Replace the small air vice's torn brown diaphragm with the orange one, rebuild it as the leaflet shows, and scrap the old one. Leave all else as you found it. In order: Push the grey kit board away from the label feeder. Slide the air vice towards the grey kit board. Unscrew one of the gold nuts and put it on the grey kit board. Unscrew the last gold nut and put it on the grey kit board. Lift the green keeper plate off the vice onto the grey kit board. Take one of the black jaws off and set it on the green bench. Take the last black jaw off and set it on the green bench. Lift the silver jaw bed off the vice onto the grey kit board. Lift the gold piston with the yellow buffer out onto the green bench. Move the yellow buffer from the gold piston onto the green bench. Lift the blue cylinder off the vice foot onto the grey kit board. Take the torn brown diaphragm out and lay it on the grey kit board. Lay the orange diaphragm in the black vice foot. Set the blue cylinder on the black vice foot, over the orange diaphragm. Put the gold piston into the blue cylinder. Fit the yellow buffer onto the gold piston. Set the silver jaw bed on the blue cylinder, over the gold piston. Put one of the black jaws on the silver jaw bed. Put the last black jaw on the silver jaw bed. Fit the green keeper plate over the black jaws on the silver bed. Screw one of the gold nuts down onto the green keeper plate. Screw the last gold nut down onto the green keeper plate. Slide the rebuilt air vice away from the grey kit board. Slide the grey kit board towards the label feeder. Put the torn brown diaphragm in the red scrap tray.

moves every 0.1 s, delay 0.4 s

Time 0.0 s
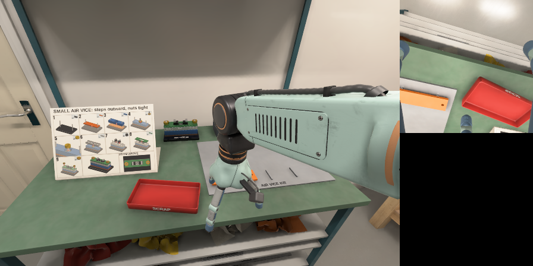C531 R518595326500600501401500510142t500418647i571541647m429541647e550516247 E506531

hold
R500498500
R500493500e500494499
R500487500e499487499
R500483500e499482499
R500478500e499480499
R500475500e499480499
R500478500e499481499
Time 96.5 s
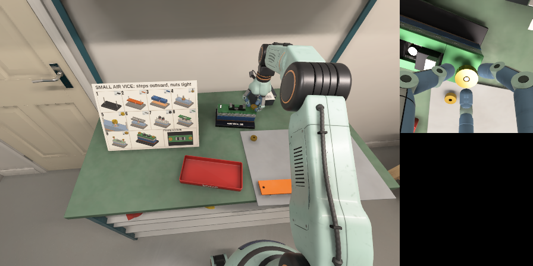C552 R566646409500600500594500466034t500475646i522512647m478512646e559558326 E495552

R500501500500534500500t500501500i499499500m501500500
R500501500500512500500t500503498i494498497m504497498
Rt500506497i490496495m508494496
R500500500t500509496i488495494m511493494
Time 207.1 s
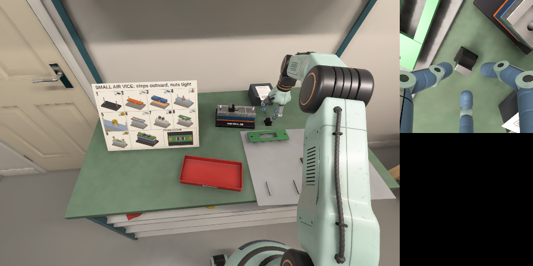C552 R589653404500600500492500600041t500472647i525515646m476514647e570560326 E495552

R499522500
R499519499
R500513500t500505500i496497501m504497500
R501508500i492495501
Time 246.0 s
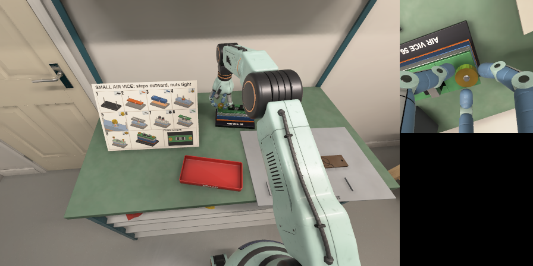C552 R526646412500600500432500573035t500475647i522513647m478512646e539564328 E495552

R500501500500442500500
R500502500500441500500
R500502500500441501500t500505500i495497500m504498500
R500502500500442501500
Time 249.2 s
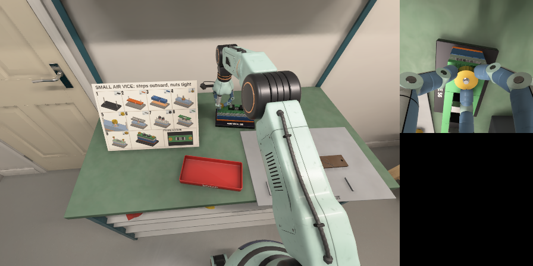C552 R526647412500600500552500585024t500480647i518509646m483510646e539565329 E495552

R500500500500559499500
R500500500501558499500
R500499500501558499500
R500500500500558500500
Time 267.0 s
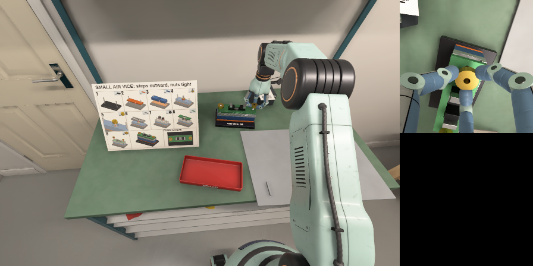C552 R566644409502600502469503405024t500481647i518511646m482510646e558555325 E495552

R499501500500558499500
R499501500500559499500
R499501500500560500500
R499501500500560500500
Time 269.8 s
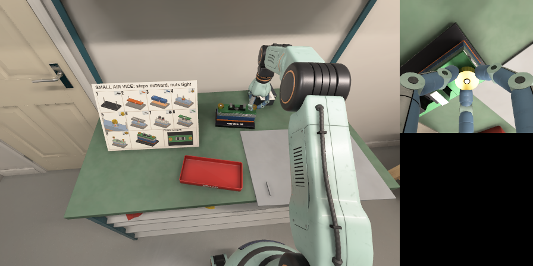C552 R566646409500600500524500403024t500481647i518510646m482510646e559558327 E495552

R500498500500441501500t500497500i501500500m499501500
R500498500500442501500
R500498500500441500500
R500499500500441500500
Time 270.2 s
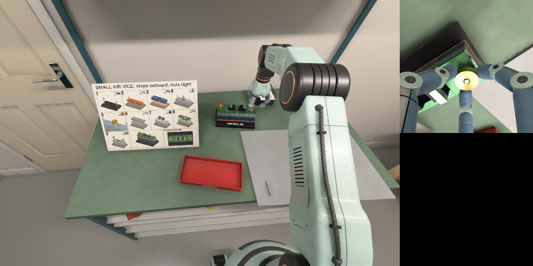C552 R566646409500600500549500413031t500477647i521512646m479511646e559558327 E495552

R500500500500442501500i500501500
R500500500500442501500
R500499500500441501500m500501500
R500499500500442501500
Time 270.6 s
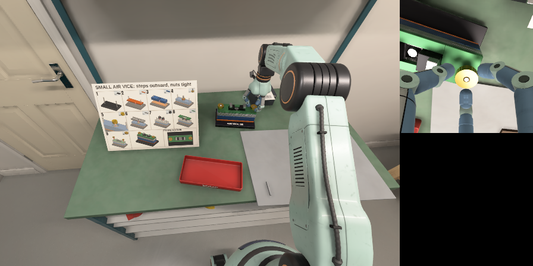C552 R566646409500600500599500484034t500475647i522512646m478512646e559558326 E495552

R500500500500442501500
R500500500500442500500
R500500500500442500500
R500500500500441501500
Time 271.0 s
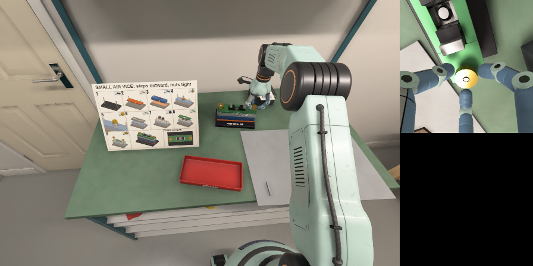C552 R566645409500600500574500567035t500475647i522513646m478512646e559558326 E495552

R500500500499441501500
R500500500500441500500
R500500500500441500500
R500500500500441500500
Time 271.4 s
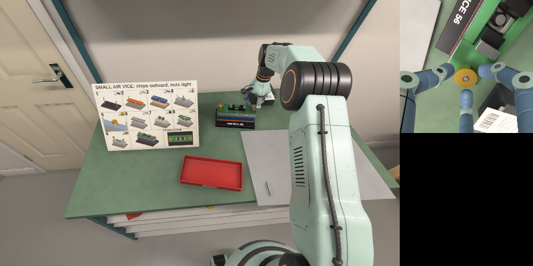C552 R566645409500600500494500600035t500475647i522513646m478513646e559557326 E495552

R500500500500442501500
R500500500500442501500
R500501500500442500500
R500502500500442500500
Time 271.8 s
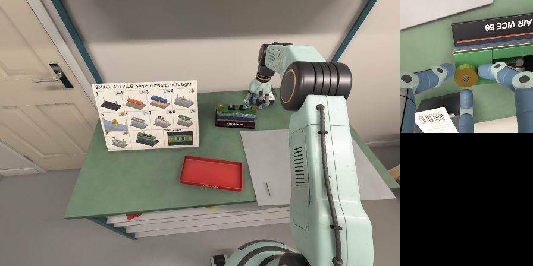C552 R566645409500600500418500557035t500475647i522513646m478513646e559558326 E495552

R500502500500442501500t500506499i496497500m504498500
R500501500500441501500
R500501500500445500500t500506499m504498500
R500501500500466500500t500499500i501500500m504497500
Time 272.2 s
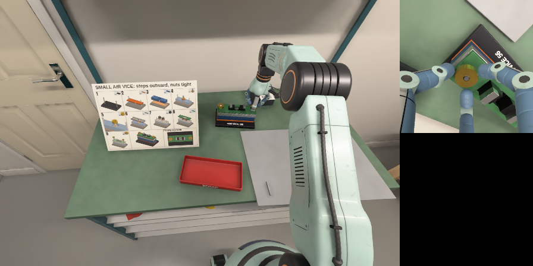C552 R566645409500600500404500472035t500475647i522513646m478513646e559558326 E495552

R500501500500488500500t500501500i500499500m500499500
Rt500504499i495497498m504498498
Rt500507497i491495496m507497496
R500500500500505500500
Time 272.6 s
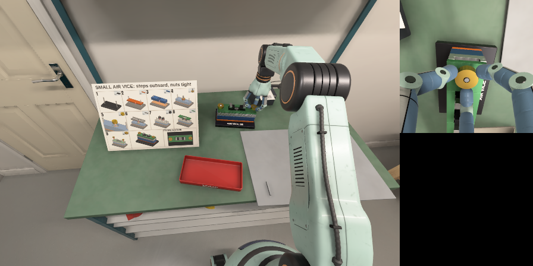C552 R566646409500600500459500409027t500479646i519511647m481511646e559558327 E495552

R500500500500525500500m507497497
R500500500500547500500i493495497
R500500500500557499500t500506498i492496497m507496497
R500500500500558499500t500507498i490495496m508495497
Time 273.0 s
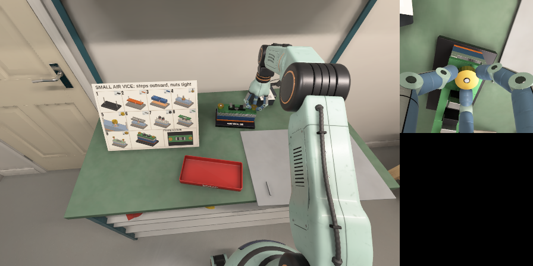C552 R566646409500600500469500405026t500480646i518511646m482510646e559558327 E495552

R500500500500558499500t500508497i489495495m508494496
R500500499500559500500i488495495m508494496
R499500500500559500500
R499500500500559499500
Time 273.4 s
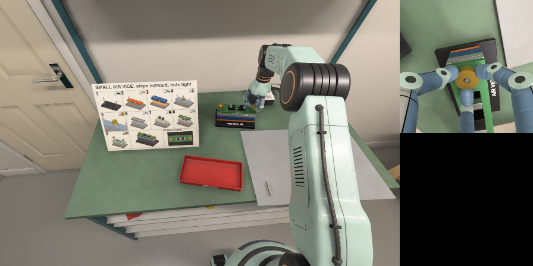C552 R566646409500600500421500439025t500480646i519510646m483511646e559558327 E495552

R499500500500558499500
R499500500500559500500
R500500500500559500500
R500500500500559499500
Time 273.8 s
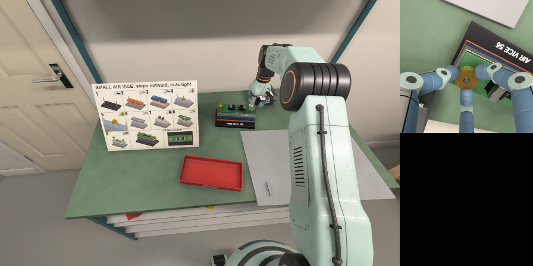C552 R566646409500600500403500524024t500480646i518510646m483510646e559558327 E495552

R500500500500558499500
R500500500500559500500
R500500500500559500500
R500500500500558499500
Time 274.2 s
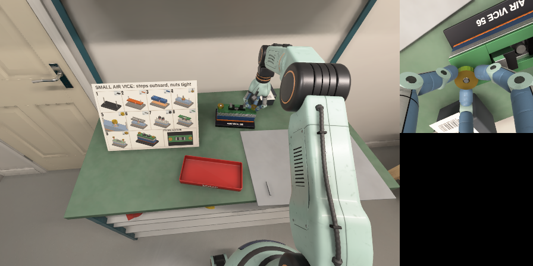C552 R566646409500600500458500591024t500480646i518510646m483510646e559558327 E495552

R499500500500559499500
R500500500500559499500
R500500501500559499500
R500500500500559499500
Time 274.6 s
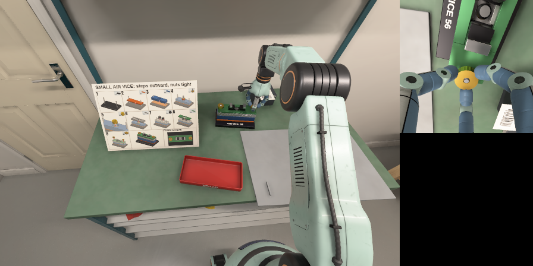C552 R566646409500600500544500590024t500480646i518510646m482510646e559558327 E495552

R500500500501558499500
R500500500501559499500
R500500500500559500500
R500500500500558500500
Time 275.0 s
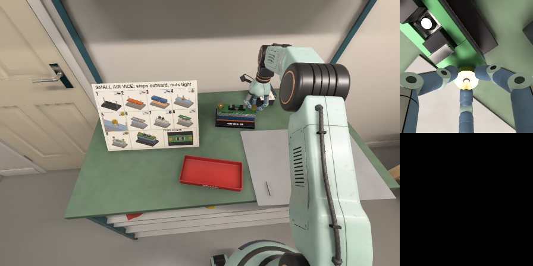C552 R566647409500600499598500521024t500480646i517510646m482510646e559558327 E495552

R500500500500558499500
R500500500500555499500t500506497i492496497m507496497
R500500500500534500500t500502499i497499499m502499499
R500500500500507500500t500499500i501500500m499500500
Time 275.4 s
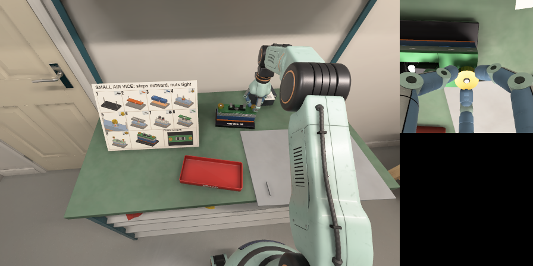C552 R566647409500600500578500437024t500480646i518510646m482510646e559558327 E495552

R500499500500477500500t500497500i502502500m497501500
R500498500500453500500t500497500i502502500m497501500
R500498500500443501500
R500499500500442501500t500498500m500501500
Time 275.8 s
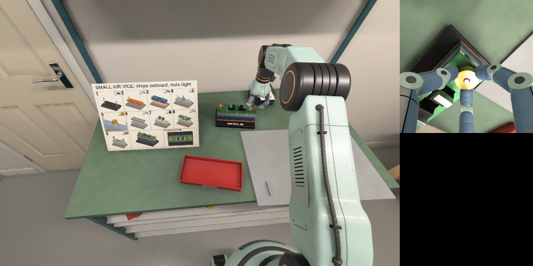C552 R566647409500600500516500401025t500480646i518510646m482511646e559558327 E495552

R500499500500442500500i501500500m500501500
R500498500500441500500i501500500m499501500
R500499500500441501500t500499500
R500500500500442501500
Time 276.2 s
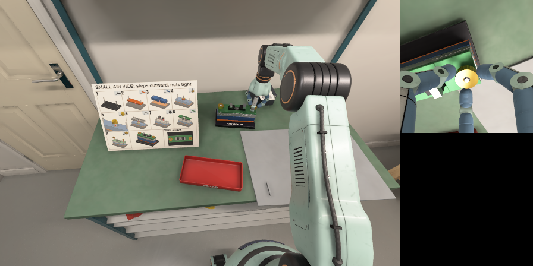C552 R566646409500600500567500426031t500477646i520512647m479512646e559558326 E495552

R500500500500442500500
R500499500500442500500
R500500500499441501500
R500500500499442501500
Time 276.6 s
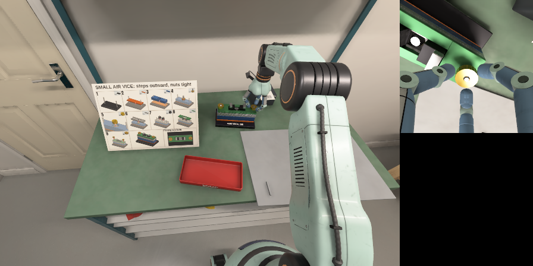C552 R566645409500600500600500506034t500475646i521512647m479513646e559558326 E495552

R500500500500442501500
R500500500500441501500
R500500500500442500500
R500500500500442500500
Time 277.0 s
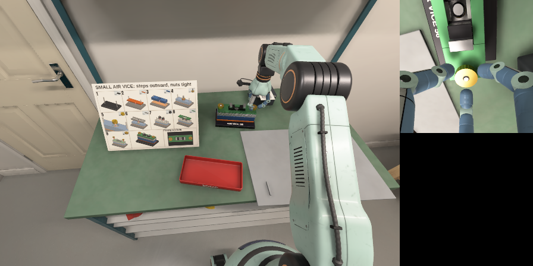C552 R566645409500600500557500582034t500475646i521512647m478513646e559558327 E495552

R500500500500442501500
R500500500500441501500
R500500500500441500500
R500500500500442500500
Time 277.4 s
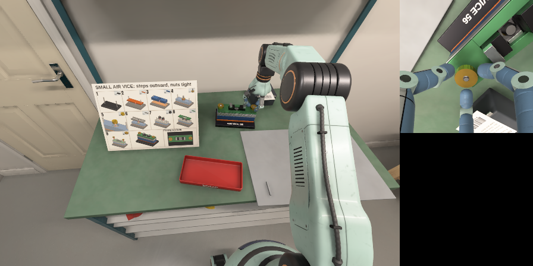C552 R566645409500600500472500596034t500475646i521512647m478513646e559558326 E495552

R500501500500442501500
R500501500500442501500
R500501500500442500500
R500502500500441500500t500504500i496498500m503498500
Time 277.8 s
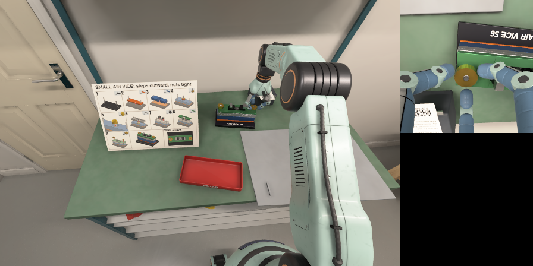C552 R566645409500600500407500538034t500475646i521512647m478513646e559558326 E495552

R500502500500441501500
R500502500500445501500t500504500i496497500m503498500
R500501500500467500500t500504501i500499500m503499501
R500500500500489500500t500502500m503498500
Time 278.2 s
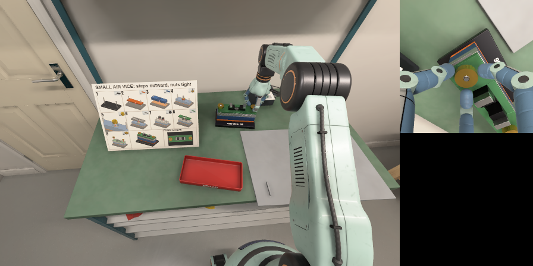C552 R566646409500600500412500452034t500475646i521512647m478513646e559558326 E495552

Ri497498499m501500500
R500501500500500500500t500504497i492495496m505498497
R500501500500504500500t500506497i490494496m507496496
R500500500500525500500
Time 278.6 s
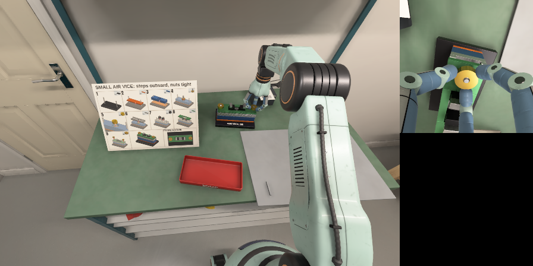C552 R566646409500600500468500405027t500479647i519511647m481510646e559558327 E495552

R500500500500547499500
R500500500500557499500t500506498i491496496m507496497
R500500500500558499500t500507497i490496495m508495496
R500500500500558499500t500508497i488495495m509494496
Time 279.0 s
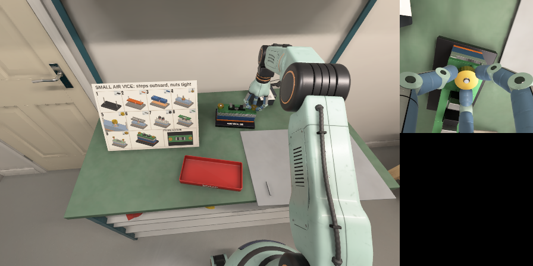C552 R566647409500600500467500406025t500480646i518510646m482510646e559558327 E495552

R500500500500558500500
R500500500500559500500
R500500500500559499500
R499500500500559499500
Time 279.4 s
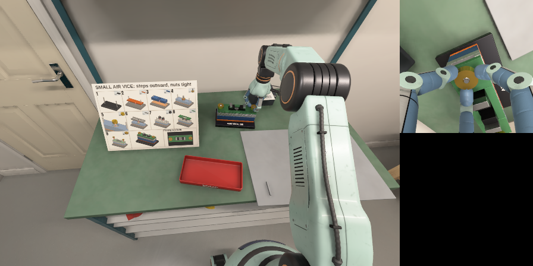C552 R566647409500600500409500458025t500480646i518510646m482510646e559558327 E495552

R500500500500559499500
R500500500500559500500
R500500500500559500500
R500500500500558499500
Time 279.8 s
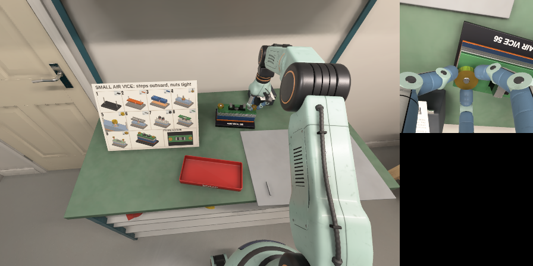C552 R566647409500600500410500544024t500480646i518510646m482510646e559558327 E495552

R500500500500559499500
R500500500500559499500
R500500500500559500500
R500500500500559500500
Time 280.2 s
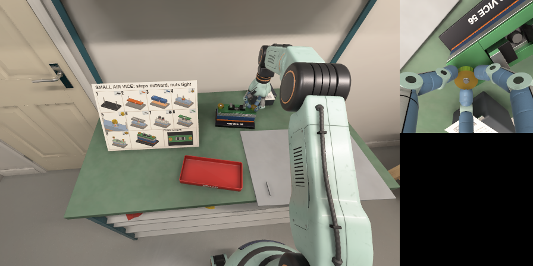C552 R566647409500600500478500598024t500480646i517510646m482510646e559558327 E495552

R500500500500558499500
R500500500500559499500
R500500500500558499500i489496495m509493495
R500500500500559499500
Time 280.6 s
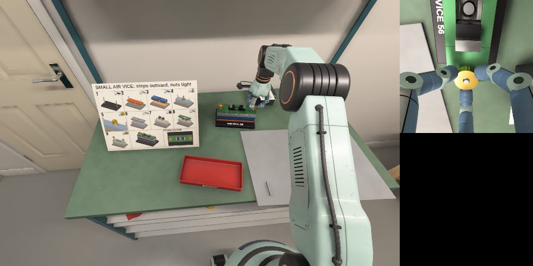C552 R566647409500600500563500577024t500480646i517510646m482510646e559558327 E495552

R500500500500559499500
R500500500500558500500
R500500500500558500500
R499500500500558499500
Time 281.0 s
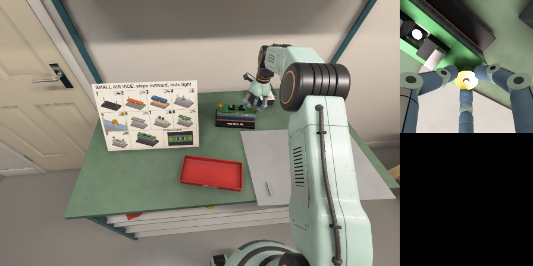C552 R566647409500600500600500499024t500480646i517510646m482510646e559558327 E495552

R499500500500554499500t500506498i492496497m508495497
R499500500500534499500t500502499i497499499m503498499
R500500500500507500500t500499500i501500500m499500500
R500499500500477500500t500497500i502502500m497501500
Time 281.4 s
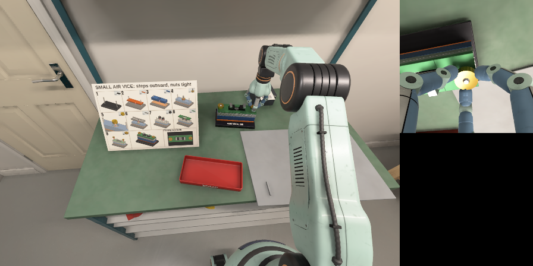C552 R566647409500600500562500421024t500480646i517510646m482509646e559558327 E495552

R500498500500453500500t500497500i502502500m497501500
R500498500500443501500
R500499500500442501500i502501500
R500499500500442501500t500499500i502500500m499501500
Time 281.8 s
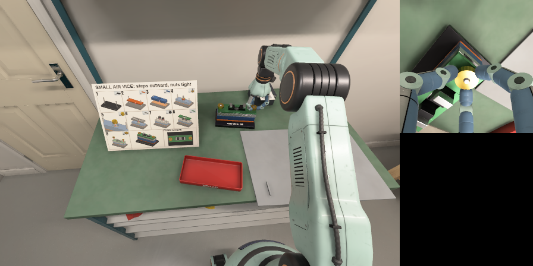C552 R566647409500600500517500401026t500479646i518511647m482510646e559558327 E495552

R500498500500442501500t500499500
R500499500500441500500t500499500m500501500
R500499500500441500500t500499500m500501500
R500500500500442501500
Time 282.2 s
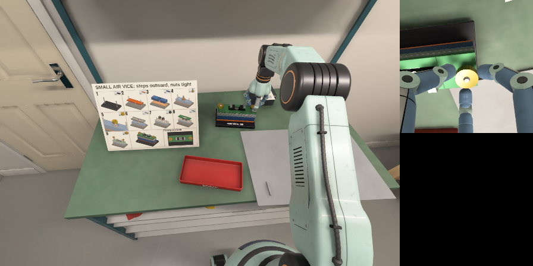C552 R566646409500600500582500443032t500476646i520513647m479511646e559558327 E495552

R500500500500442501500
R500500500500441501500
R500500500500441501500
R500500500500442500500
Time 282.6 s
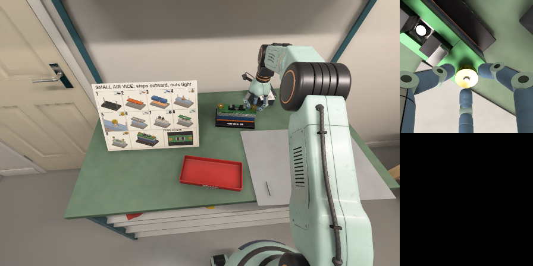C552 R566646409501600500596499528034t500475646i522513647m478512646e559558326 E495552

R500500500500442500500
R500500500500441500500
R500500500500442501500
R500500500499442501500
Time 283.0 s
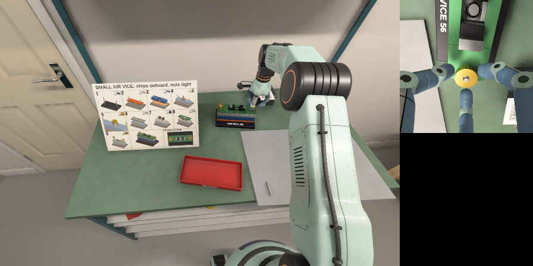C552 R566646409500600500538500593034t500475646i522513647m478512646e559558326 E495552

R500500500500442500500
R500500500500442500500
R500500500500441500500
R500501500500441501500
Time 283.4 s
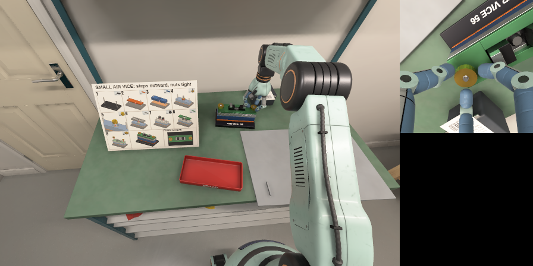C552 R566646409500600500451500587034t500475646i522513647m478512646e559557326 E495552

R500501500500442501500
R500502500500441500500
R500502500500441500500t500505500i495497500m504498500
R500502500500442501500
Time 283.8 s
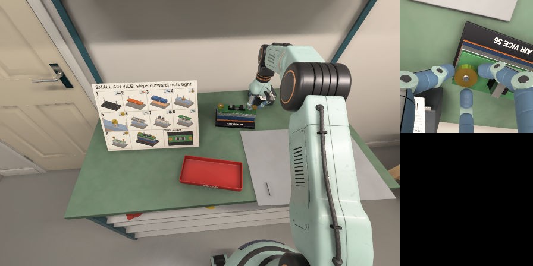C552 R566646409500600500401500516034t500475646i522513647m478512646e559558326 E495552

R500502500500446501500t500505500m504498500
R500501500500467500500t500501500i498499499m501500500
R500501500500488500500t500503498i494496497m505498498
Rt500506497i491493495m509496496
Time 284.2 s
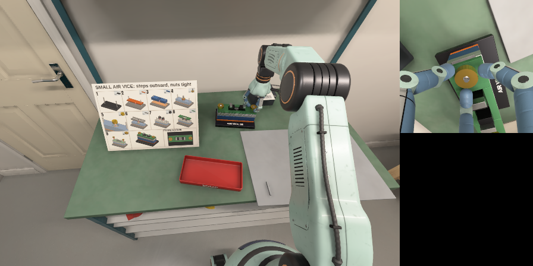C552 R566646409500600500426500433032t500476646i521512647m479511646e559558327 E495552

Rt500508496i489492494m511495495
R500500500500504500500
R500500500500525499500t500505498i493495496m507498497
R500500500500547499500i493495497
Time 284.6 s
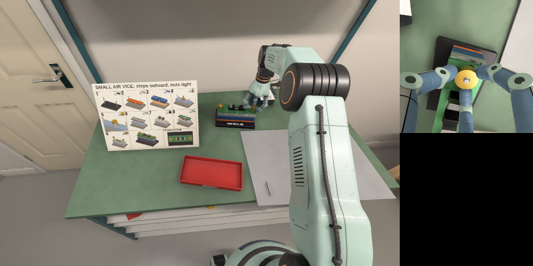C552 R566647409500600500469500405026t500479647i518511647m481510646e559558327 E495552

R500500500500557499500m505496498
R500500500500558499500i491497497m504495498
R500500500500559499500
R500500500500559499500t500506498i490496496m507494497
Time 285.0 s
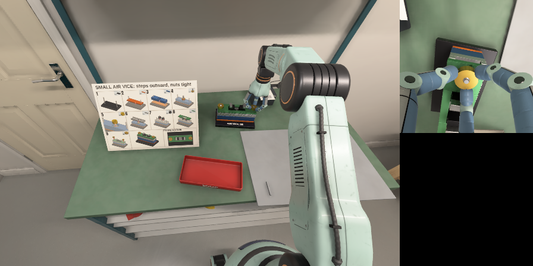C552 R566647409500600500454500411024t500480646i518510646m483511646e559558327 E495552

R500500500500558499500t500507498i489495495m508494496
R500500500500558500500t500508497i489494495m509494495
R500500500500558500500
R500500500500559499500i489495495
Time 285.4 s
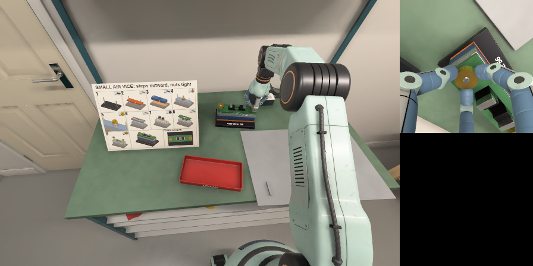C552 R566647409500600500402500479025t500479646i518510647m483510646e559558327 E495552

R500500500500559499500
R500500500500559500500
R500500500500559500500t500505498i492498497m505495498
R499500500500559499500i491497496m505495497
